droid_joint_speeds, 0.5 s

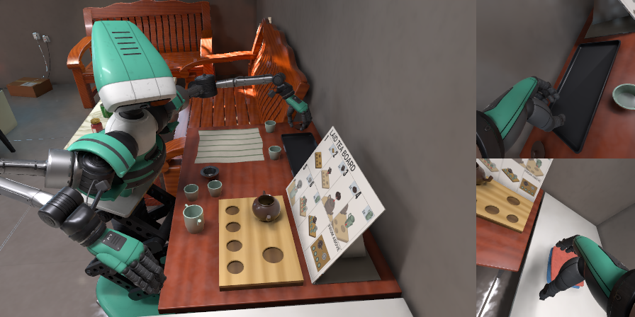R joints 76 147 -57 133 -55 49 169, 310 -457 196, 0 1 -100, 100 0 0, 96, tips 15 -12 123, 21 106 124, 4 106 125, -13 107 122, -28 104 102. L joints 82 77 -60 80 95 -63 -21, 588 471 103, -1 1 -100, -94 35 1, 36, tips 15 -21 124, 21 -72 125, 4 -72 125, -12 -73 122, -28 -75 109. Torso joints 153. Base. Camera 660 -861 803, -21 81 -55, 97 23 -4

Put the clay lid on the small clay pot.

[0.00, 0.00, 0.01, 0.00, 0.01, 0.01, 0.00, 0.00, 0.000, 0.000, 0.000, 0.000, 0.000, 0.000, 0.000, 0.000, 0.000, 0.000, 0.000, 0.000, 0.000, 0.000, 0.000, 0.15, -0.01, -0.21, -0.31, -0.26, 0.15, 0.47, 0.62, 0.000, 0.000, 0.000, 0.000, 0.000, 0.000, 0.000, 0.000, 0.000, 0.000, 0.000, 0.000, 0.000, 0.000, 0.000, -0.002, 0.000, 0.000, 0.000]
